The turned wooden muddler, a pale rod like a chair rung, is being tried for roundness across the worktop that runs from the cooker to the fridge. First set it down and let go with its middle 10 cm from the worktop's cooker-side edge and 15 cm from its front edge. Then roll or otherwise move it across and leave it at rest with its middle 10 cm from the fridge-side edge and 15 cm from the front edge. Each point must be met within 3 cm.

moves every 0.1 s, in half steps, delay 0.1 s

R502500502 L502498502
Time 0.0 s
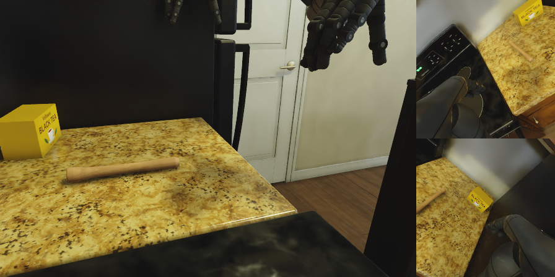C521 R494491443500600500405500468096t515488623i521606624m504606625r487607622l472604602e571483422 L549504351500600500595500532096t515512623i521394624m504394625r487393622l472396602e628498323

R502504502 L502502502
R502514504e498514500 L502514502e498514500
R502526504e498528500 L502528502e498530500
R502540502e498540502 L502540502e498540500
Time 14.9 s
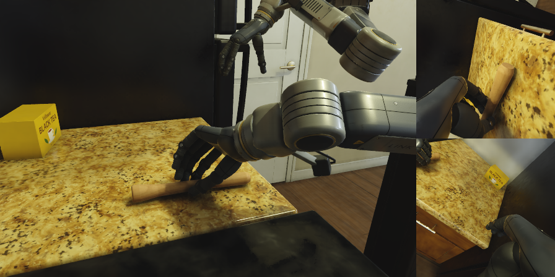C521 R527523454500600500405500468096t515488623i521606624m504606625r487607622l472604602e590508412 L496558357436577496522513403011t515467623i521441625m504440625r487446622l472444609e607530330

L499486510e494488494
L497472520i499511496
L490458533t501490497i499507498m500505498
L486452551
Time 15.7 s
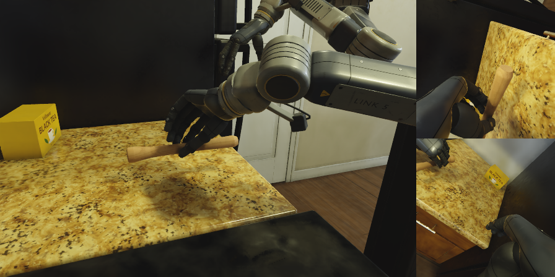C521 R527523454500600500405500468096t515488623i521606624m504606625r487607622l472604602e590508412 L490546375437577496522512403012t515468624i521442625m504441625r487446622l472444609e600523331

L471492596i499508497
R502498502 L471496596
L473498596e449484542
L473498594e448480546
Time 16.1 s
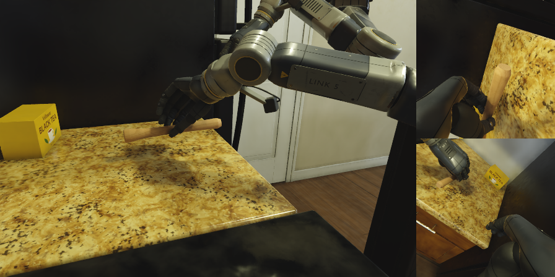C521 R527523454500600500405500468096t515488623i521606624m504606625r487607622l472604602e590508412 L483545395437577496522513403012t515468624i521441625m504441625r487446622l472444609e589520338

L473498594e452482553
L473500594e454482559
L473508594
L473514590
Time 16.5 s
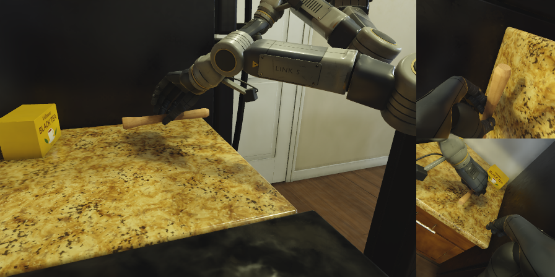C521 R527523454500600500405500468096t515488623i521606624m504606625r487607622l472604602e590508412 L477545416437577496522512403012t515468624i521441625m504441625r487446622l472444609e578516349

L478526577
L484536559
L491538535
L497536518
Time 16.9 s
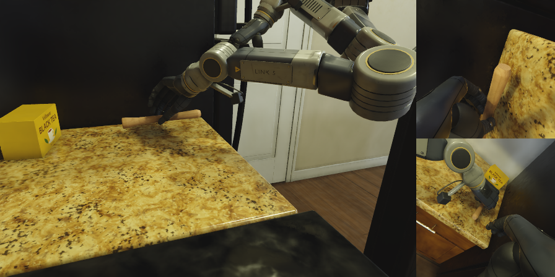C521 R527523454500600500405500468096t515488623i521606624m504606625r487607622l472604602e590508412 L472552431437577496522512403012t515468624i521441625m504441625r487446622l472444609e572515363

L500526506
L504516504
L504506502t500487496
Lt499492498i500506498m500504498
